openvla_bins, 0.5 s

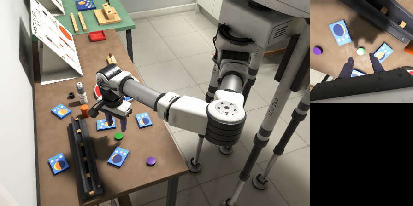R -137 81 926, -1 72 70, -89 -33 33, 48. Base. Camera 1534, 1 -72 -70

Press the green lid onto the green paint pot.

128 156 153 128 128 128 111 128 128 128
